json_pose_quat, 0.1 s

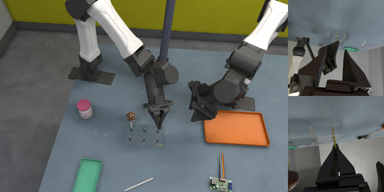R 280 37 58, 70 34 -63, -44 90 0, 3. L 243 145 122, 15 -67 -73, 98 22 0, 46. Camera 706 67 803, -59 -12 -80, -21 98 1
{"right": {"position": [0.280, 0.037, 0.058], "rotation": [0.419, -0.205, 0.879, 0.097], "gripper": 0.003}, "left": {"position": [0.243, 0.145, 0.122], "rotation": [0.288, 0.581, 0.726, -0.228], "gripper": 0.046}}

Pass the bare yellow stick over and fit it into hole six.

{"right": {"position": [0.280, 0.038, 0.053], "rotation": [0.420, -0.204, 0.879, 0.099], "gripper": 0.000}}
